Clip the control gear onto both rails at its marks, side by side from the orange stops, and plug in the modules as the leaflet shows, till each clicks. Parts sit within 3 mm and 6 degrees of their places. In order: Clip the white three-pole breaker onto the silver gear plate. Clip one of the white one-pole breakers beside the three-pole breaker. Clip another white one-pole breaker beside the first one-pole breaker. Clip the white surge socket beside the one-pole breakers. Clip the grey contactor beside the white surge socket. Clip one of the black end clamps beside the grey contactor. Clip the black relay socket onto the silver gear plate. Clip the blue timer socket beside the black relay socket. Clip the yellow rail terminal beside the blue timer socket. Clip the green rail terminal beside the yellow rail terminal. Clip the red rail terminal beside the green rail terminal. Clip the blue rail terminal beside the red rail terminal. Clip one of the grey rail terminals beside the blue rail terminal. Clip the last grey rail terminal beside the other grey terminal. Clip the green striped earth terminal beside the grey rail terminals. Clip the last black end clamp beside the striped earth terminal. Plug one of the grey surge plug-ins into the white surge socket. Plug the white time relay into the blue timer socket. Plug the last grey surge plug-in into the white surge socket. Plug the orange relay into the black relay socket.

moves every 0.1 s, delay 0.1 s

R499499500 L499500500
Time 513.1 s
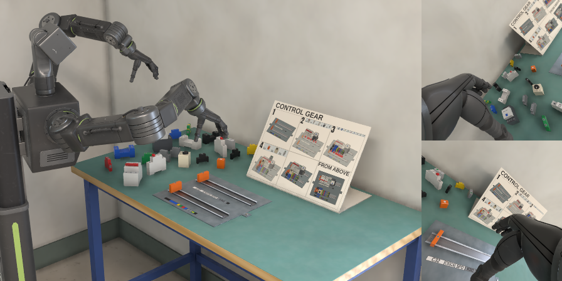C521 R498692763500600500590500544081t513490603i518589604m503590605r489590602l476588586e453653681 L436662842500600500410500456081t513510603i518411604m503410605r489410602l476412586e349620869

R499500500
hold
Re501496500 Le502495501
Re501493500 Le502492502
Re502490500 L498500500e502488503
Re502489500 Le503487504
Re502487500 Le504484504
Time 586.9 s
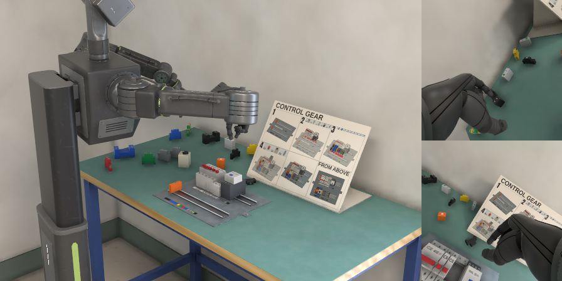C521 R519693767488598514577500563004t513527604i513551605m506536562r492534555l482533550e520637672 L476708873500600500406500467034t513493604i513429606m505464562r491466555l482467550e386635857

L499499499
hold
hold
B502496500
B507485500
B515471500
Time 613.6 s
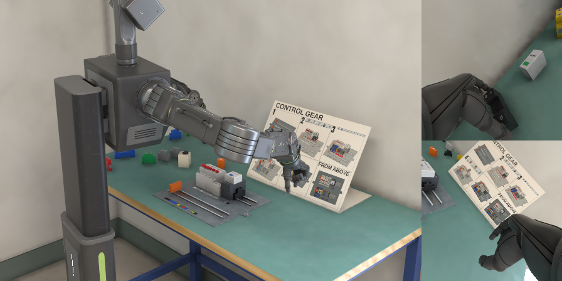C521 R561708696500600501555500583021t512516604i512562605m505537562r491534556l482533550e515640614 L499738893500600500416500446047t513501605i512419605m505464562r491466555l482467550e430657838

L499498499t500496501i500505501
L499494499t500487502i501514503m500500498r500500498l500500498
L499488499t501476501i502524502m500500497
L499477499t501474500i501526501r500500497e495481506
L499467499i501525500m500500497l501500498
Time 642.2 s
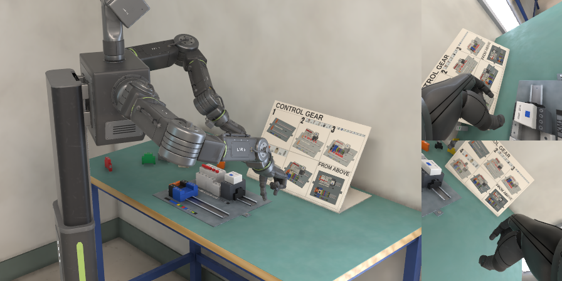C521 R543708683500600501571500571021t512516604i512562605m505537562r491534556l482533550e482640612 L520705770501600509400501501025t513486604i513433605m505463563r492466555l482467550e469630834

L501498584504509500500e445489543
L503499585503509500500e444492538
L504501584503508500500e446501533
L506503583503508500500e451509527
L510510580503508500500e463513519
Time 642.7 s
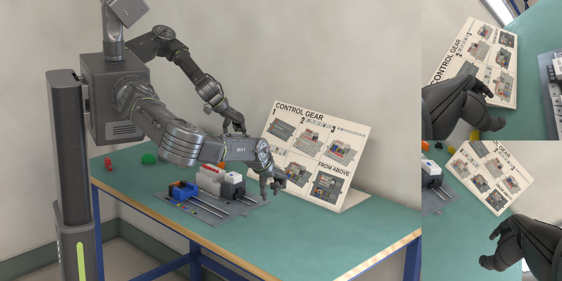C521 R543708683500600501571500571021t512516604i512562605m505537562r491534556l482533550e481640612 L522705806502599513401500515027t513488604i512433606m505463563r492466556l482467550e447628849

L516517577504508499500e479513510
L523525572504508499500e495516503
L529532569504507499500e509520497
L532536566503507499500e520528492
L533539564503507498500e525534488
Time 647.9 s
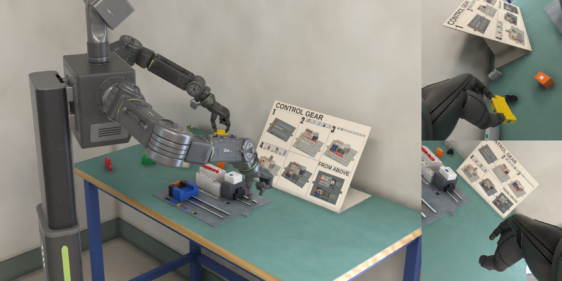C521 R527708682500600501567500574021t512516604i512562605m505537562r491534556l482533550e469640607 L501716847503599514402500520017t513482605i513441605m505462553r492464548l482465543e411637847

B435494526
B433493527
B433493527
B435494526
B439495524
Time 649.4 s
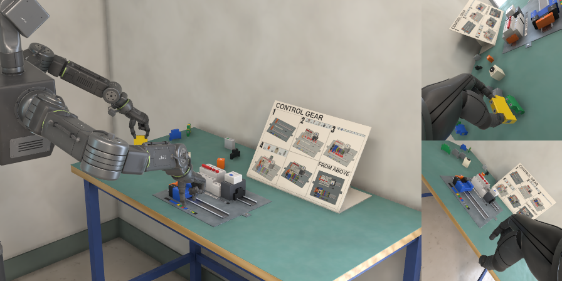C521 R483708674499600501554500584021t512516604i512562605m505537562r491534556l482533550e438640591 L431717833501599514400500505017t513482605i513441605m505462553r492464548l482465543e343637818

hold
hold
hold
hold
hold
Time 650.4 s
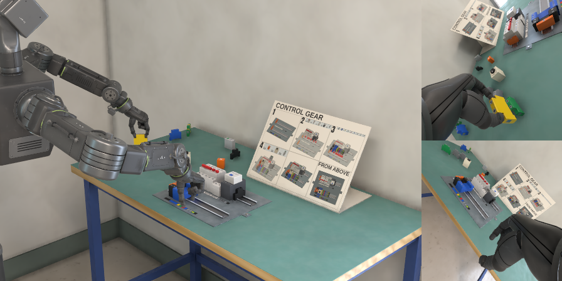C521 R483708674500600501554500584021t512516604i512562605m505537562r491534556l482533550e438640591 L433714830500599514400500502017t513481605i512441605m505462554r492464548l482465543e343636818

L528469453501488500500t500492498i502508498
L534470443502485500500t500490498i502510498m500500499
L540478435502483500500t500488497i502511497e546494490
L543487431502482500500t500487497i501513497e559499484
L544494428501481499500t501485496i501514496m500500499r500499499e567501477
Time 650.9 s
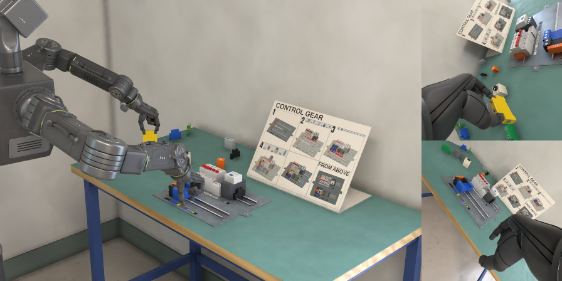C521 R483708674500600501554500584021t512516604i512562605m505537562r491534556l482533550e438640591 L446704808496599516402499482017t512481604i513441605m505462553r492464548l482465543e357633816

L545497426501481499500t502484496i502516496e572504469
L545498426501480499500e575504460
L544498426502480500500
L544499426502480500500t501484496e574505441
L543501426502481500500e569502432
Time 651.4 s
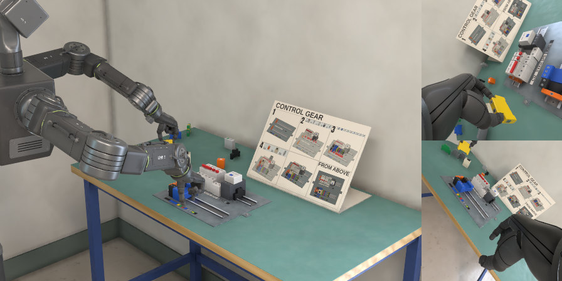C521 R483708674500600501554500584021t512516604i512562605m505537562r491534556l482533550e438640591 L465704779491598517410500456016t513481604i513441605m505462553r492464547l482465543e386634800

L542507428501482500500e563508426
L540515432501483500500e552523423
L534529442501485500500e539544427
L526544453501488500500e524561433
L516555469501492500500e511566444
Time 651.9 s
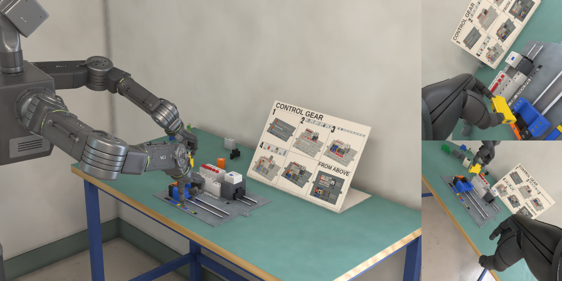C521 R483708674500600501554500584021t512516604i512562605m505537562r491534556l482533550e438640591 L482713751486598516423499436016t513481604i513441605m505462553r492464547l482465543e406645771

L508558483500495499500e503560455
L502549493e497546469
L499537499e495533480
L498521501e496520489
hold
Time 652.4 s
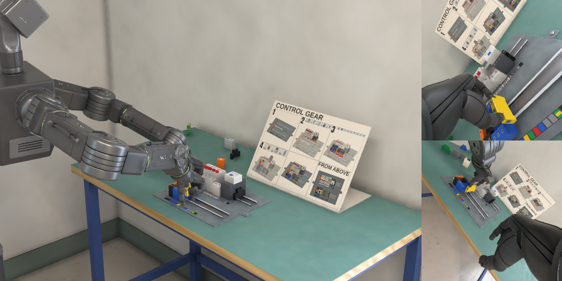C521 R483708674500600501554500584021t512516604i512562605m505537562r491534556l482533550e438640591 L483729748486598515426499433016t513481604i513441605m505462553r492464547l482465543e406663758

L498503502t501486497i501513497
Lt501491498i501508498l500499499
Lt501493499i501506499
Lm500500501r500501501l500500501
hold
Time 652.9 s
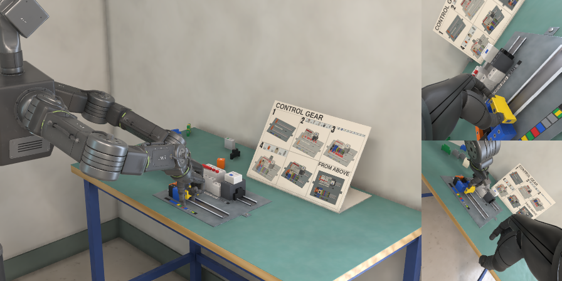C521 R483708674500600501554500584021t512516604i512562605m505537562r491534556l482533550e438640591 L483730748486598515426500433017t513481604i513440605m505462553r492464547l482465543e406664758

hold
L497499502
hold
hold
hold
hold
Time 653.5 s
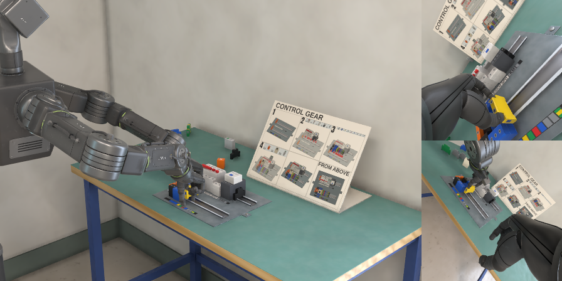C521 R483708674500600501554500584021t512516604i512562605m505537562r491534556l482533550e438640591 L483730749486598515426500433017t513481605i513440605m505462554r492465548l482465544e405664759

L496502504501499501500
L494504508
L493506508
L495507505501499500500
L497509502
L498510501
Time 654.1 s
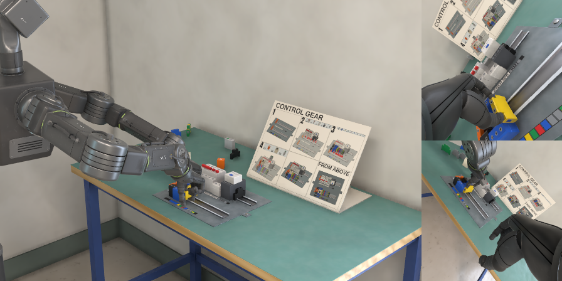C521 R483708674500600501554500584021t512516604i512562605m505537562r491534556l482533550e438640591 L482733751485598516426500432017t513481605i513440605m505462554r492465548l482465544e405665759

L498512500
L498512501
L497513501t502491498i501509498
L498511502t501490498i501511498l500500499
L498505502t502488498i502513497m500500499r500499499e497507499
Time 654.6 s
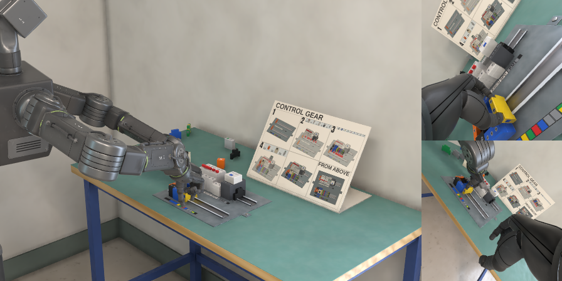C521 R482708673500600501554499584021t512516604i512562605m505537562r491534556l482533550e438640592 L482734750486598517426501432017t512480604i512440605m505462554r492464548l481465543e405666757

L499498502t502487497i502515496
L498497502t502485497i503516496
L498497501t502484496i503516496
Li502515496
hold
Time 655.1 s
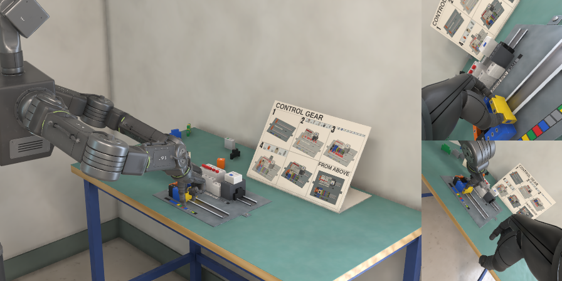C521 R483708674499600501554500584021t512516604i512562605m505537562r491534556l482533550e438640591 L482734751485598516427500432016t513481604i513442605m505462553r492464547l481465543e404667758

Lt501488497i501510498
Lt500487497i501512497
Lt500493499i501506499
L498497501t500501500i500501500
L498494502i500499500
L497490504500501500500t500501500i500499500
L493482510499503499500t500502500i500498500
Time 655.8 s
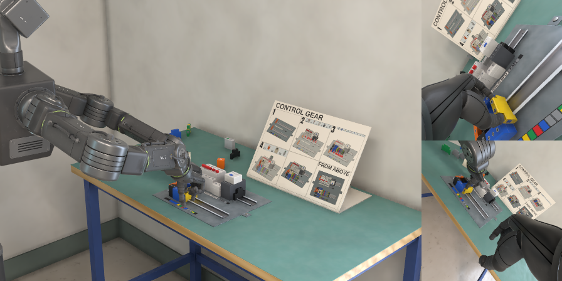C521 R483708674500600501554500584021t512516604i512562605m505537562r491534556l482533550e438640591 L482733751485598517426501432019t513483605i513440605m505462553r492464547l481465543e404666759

L488472520499506499500t500502500i500497500
L481466534498509498500t500505500i500495500m500501504r500502502l501501502e484475562
L474464548497512498500m500500505r500501503l501502503e476463574
L466470559496515498500i500497500m500500505r500502506l501501505e466462578
L461479566495517499500m500500505l500500503e453469576
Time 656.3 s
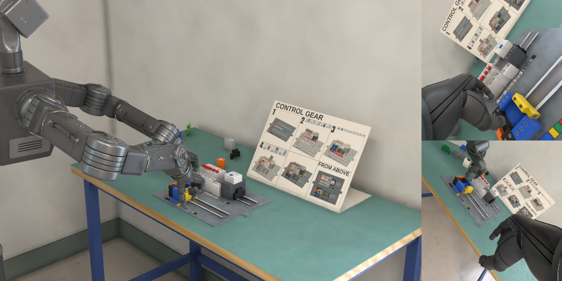C521 R483708674499600501554500584021t512516604i512562605m505537562r491534556l482533550e438640591 L475721765491598516418502442026t513487605i513434605m505463557r492465551l482467546e397657783

L459488570494518499500m500501504r500500503l500500502e441481570
L458494573494519498500m500501503r500500502l500500501e435491561
L458497574494520498500m500500502l500500501e432494552
L458499575495520498500r500500502l500500501e433491543
L458499576494520498500l500500501
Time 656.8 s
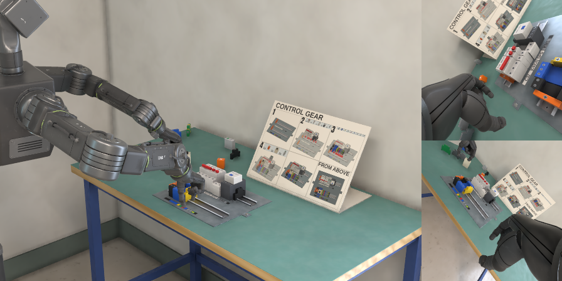C521 R483708674500600501554500584021t512516604i512562605m505537562r491534556l482533550e438640591 L460718793496599510406500466027t513488605i513434605m505463562r492466555l482467549e372651808

L458500575494519499500
L460503574494519499500
L462508572494518499500l501501501
L466516566495517498500
L471524556496514498500
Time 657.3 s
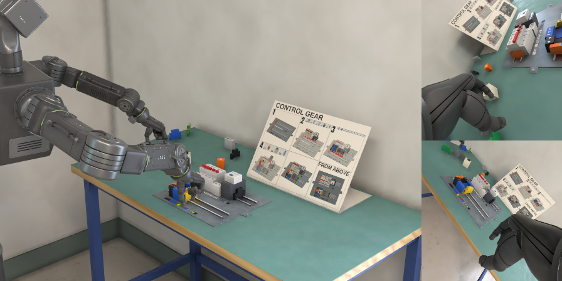C521 R483708674500600501554500584021t512516604i512562605m505537562r491534556l482533550e438640591 L446720819498600503401499489027t513488605i513434605m505463562r492466556l482467550e353648816

L477527542498511498500
L484524527499507499500
L490517515
L495509506500502500500
L498504501
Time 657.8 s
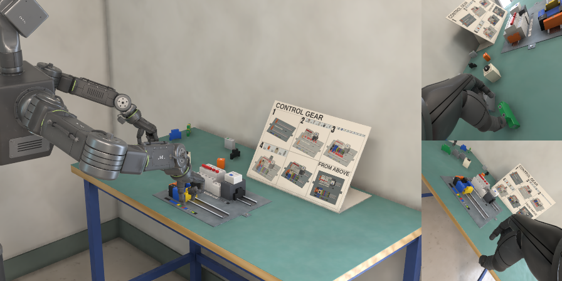C521 R483708674500600501554500584021t512516604i512562605m505537562r491534556l482533550e438640591 L438729833500600500400500502027t513488605i513434605m505463562r492466556l483468550e350655815

hold
hold
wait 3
L500499499
L501499498
hold
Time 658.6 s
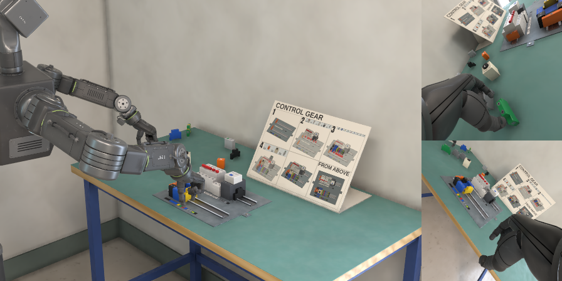C521 R483708674500600501554500584021t512516604i512562605m505537562r491534556l482533550e438640591 L438730833500600500400500502027t513488605i513434605m505463562r492466556l483468550e351655815

hold
hold
hold
L498504499
L498510499
L497514498
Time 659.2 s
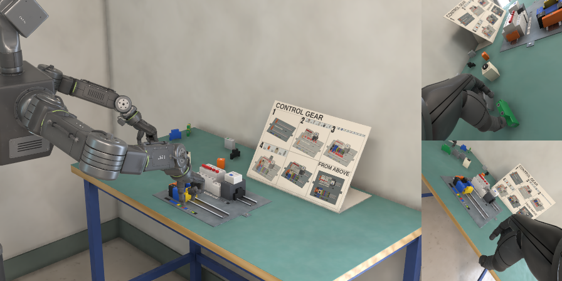C521 R483708674500600501554500584021t512516604i512562605m505537562r491534556l482533550e438640591 L439732833500600500400500502027t513488605i513434605m505463562r492466556l483468550e351656815

L498515499e506506497
L498511499
hold
hold
hold
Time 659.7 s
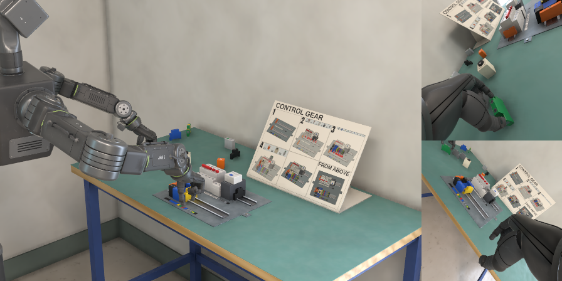C521 R483708674500600501554500584021t512516604i512562605m505537562r491534556l482533550e438640591 L438735833500600500400500502027t513488605i513434605m505463562r492466556l483468550e352658814

hold
L499500499t500494500i500506500
Lt500489500i500511500
Lt500488500i500511500
L499498499500499500500t500495499i500505499r500500499
L500494497t500490497i501510497m500500498r500500498l500500498
L503488493500498500500t501484495i502516495m500500497r500500497
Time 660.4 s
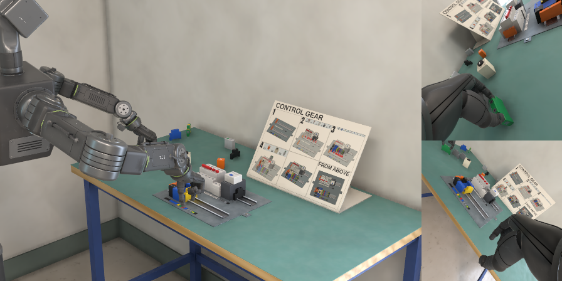C521 R483708674500600501554500584021t512516604i512562605m505537562r491534556l482533550e438640591 L438735833500600500400500502017t513481605i512440606m505463562r492466555l483468550e352657814

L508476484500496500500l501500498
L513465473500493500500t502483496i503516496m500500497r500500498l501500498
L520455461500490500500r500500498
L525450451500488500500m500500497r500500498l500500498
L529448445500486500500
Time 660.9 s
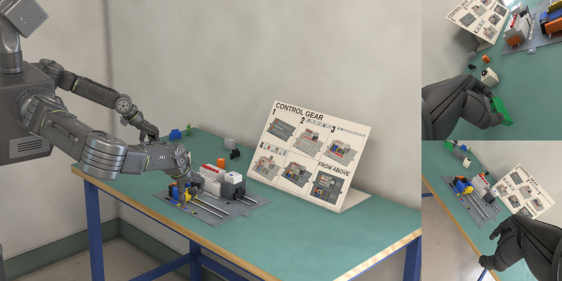C521 R483708674500600501554500584021t512516604i512562605m505537562r491534556l482533550e438640591 L443724824500600500400500494016t513480604i514441605m505463558r492466552l483467547e353647816

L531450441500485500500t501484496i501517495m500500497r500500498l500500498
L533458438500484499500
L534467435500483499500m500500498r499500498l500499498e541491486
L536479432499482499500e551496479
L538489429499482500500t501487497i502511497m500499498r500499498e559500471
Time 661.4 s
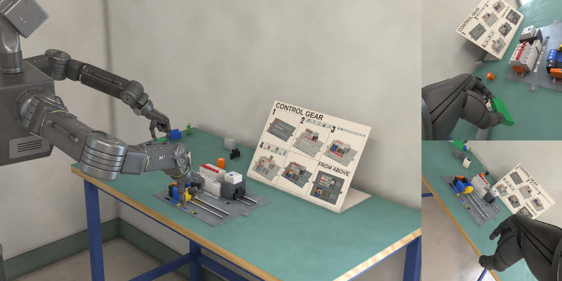C521 R483708674500600501554500584021t512516604i512562605m505537562r491534556l482533550e438640591 L458706797500600500404500470000t514467601i515456601m505463554r492466549l482467544e366641812

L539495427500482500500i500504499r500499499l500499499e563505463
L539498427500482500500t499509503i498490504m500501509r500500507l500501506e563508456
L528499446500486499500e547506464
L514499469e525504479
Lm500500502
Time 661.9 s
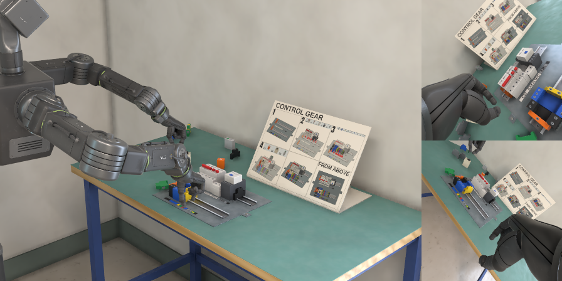C521 R483708674499600501554500584021t512516604i512562605m505537562r491534556l482533550e438640591 L472705772499600500413499451006t513474604i513447605m506464562r492466555l482468549e387643799

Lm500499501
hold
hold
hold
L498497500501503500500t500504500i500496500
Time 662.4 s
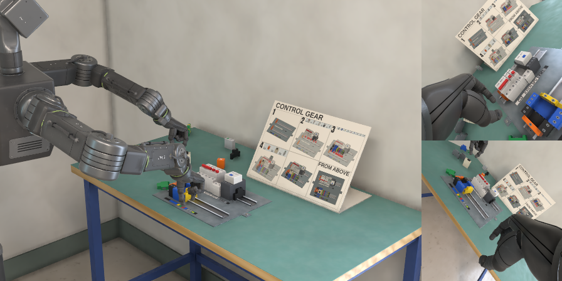C521 R483708674500600501554500584021t512516604i512562605m505537562r491534556l482533550e438640591 L472705772500600500413500450008t513475604i513446605m506463563r492466555l482468550e387643798

L496494501503507501500t500510500i500490500
L493489502506515502500t500512500i500488500
L490485502509522503500
L488480502512530503500
Re502501501 L486476502514535502500e485477512
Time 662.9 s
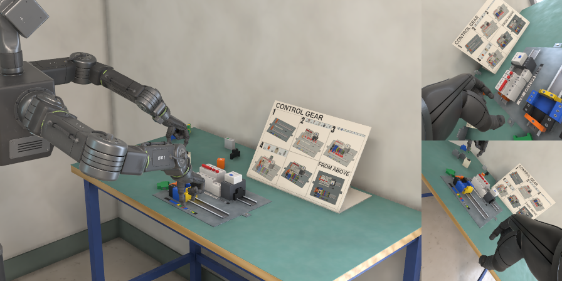C521 R483708674500600501554500584021t512516604i512562605m505537562r491534556l482533550e438640591 L470702772498600507406501465026t513487604i513434605m506463563r492466555l482468550e385639801

L484475501516538501500
L483475502516539500500
L483478502516539498500
L483483503516539496500
L482492504515540494500e473488515
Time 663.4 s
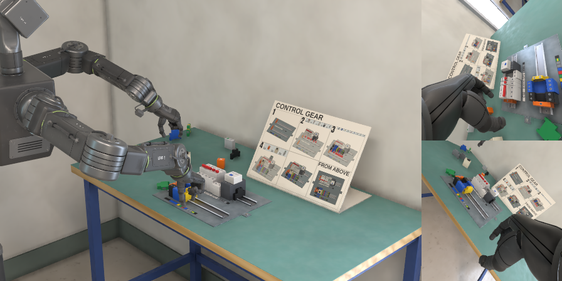C521 R483708674500600501554500584021t512516604i512562605m505537562r491534556l482533550e438640591 L464692773508596528402503518027t513488604i513434605m506463563r492466555l482468550e376631807

L482502504515540493500
L482519504514540491500
L482535504512540490500
L481553505511540488500
L481566506510540487500
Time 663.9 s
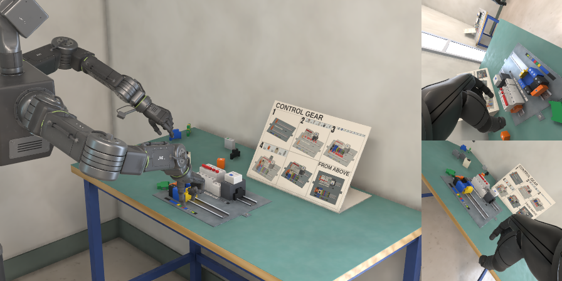C521 R483708674500600501554500584021t512516604i512562605m505537562r491534556l482533550e438640591 L459697775537586534427504568027t513488604i513433605m506463563r492466555l482468550e366633812

L481575507508540486500
L481578507507539486500
L482575506505535486500
L484567504504530488500
L488551503502522491500
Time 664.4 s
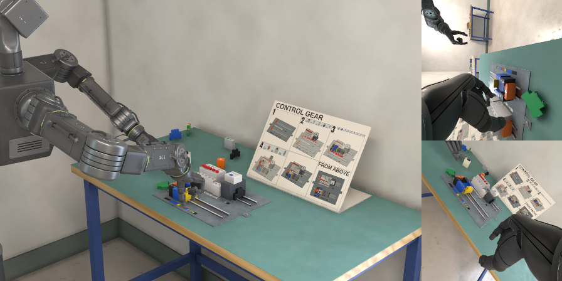C521 R483708674500600501554500584021t512516604i512562605m505537562r491534556l482533550e438640591 L454726777566573515472505596027t513488604i513433605m506463563r492466555l482468550e367647811

L492535502501515495500
L495519501
L497509500500503499500
hold
hold
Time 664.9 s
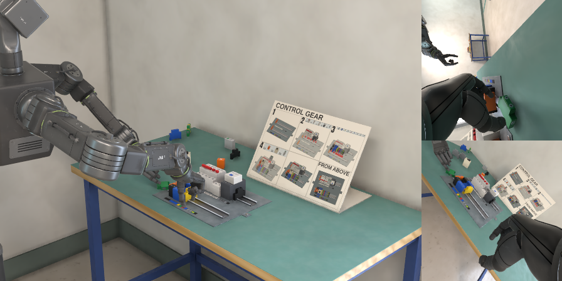C521 R483708674500600501554500584021t512516604i512562605m505537562r491534556l482533550e438640591 L452738777572569504490505599027t513488604i513433605m506463563r492466555l482468550e369653809

L499499500
hold
L499502500
L498507500
L497513501499501499500
L497515501
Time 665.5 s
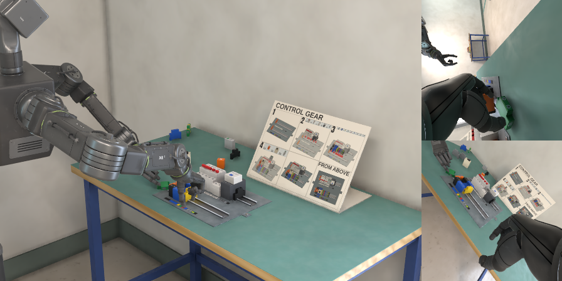C521 R483708674500600501554500584021t512516604i512562605m505537562r491534556l482533550e438640591 L451740777572569504489505599027t513488604i513433605m506463563r492466555l482468550e369655808

L497514501
hold
hold
hold
hold
hold
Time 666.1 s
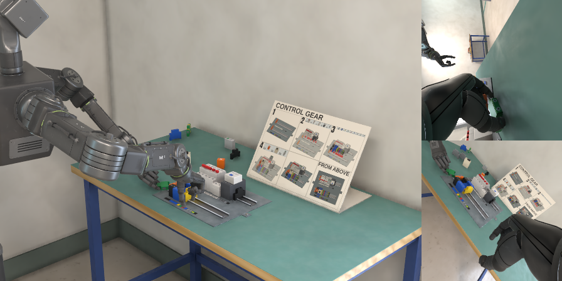C521 R483708674500600501554500584021t512516604i512562605m505537562r491534556l482533550e438640591 L451744778573568503490506599027t512488605i513433605m506463563r492466555l482468550e370658807

hold
L499500501t501501501
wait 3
L499501500t501494500i500506500
Lt501489500i500511500
Lt501488500i500512500
L499498500t502493499i500505499m500500499
L499493500t503489497i501510497m500500497r500500498l500499498
L499485500500499501500t503485496i502514496l501500498
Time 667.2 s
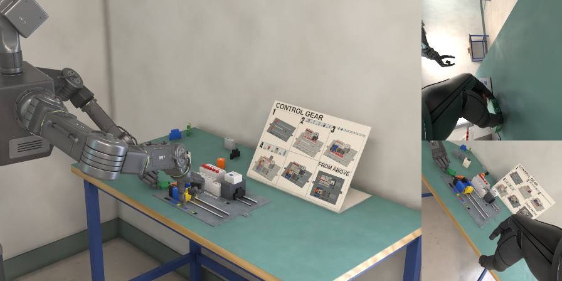C521 R483708674500600501554500584021t512516604i512562605m505537562r491534556l482533550e438640591 L451743778573568503490506599017t512481605i512441605m506463562r492466555l482467549e370658808

L499473501499495505500t501491498i501509498m500500497r500500498l501500498
L499461502498490509500t500493499i501507499m500500497r500500498l501500498
L499452503496483516500t500493498r500500498
L499448504494477521500t500490498i502509498m500500497r500500498l500500498
L499448505491473525500t500489497i502511497r500500498l500500498
